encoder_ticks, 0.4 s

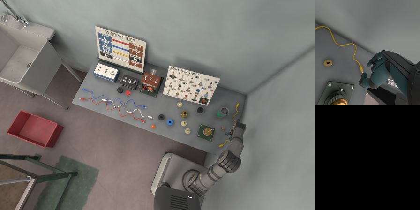R joints 18 31 2 100 -18 59 104, 440 -139 132, 2 39 -92, -36 -85 -37, 13, tips 14 21 91, 14 58 92, 5 36 63. Torso joints 595. Base. Camera 68 286 1416, 29 11 -95, 40 -92 2
2249,2399,2068,3185,1842,2717,3230,13,14,21,91,14,58,92,5,36,63,595,0,0,2048

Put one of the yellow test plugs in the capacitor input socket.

2233,2524,2059,3054,1831,2952,3304,14,14,20,91,14,58,92,5,36,63,596,0,0,2048
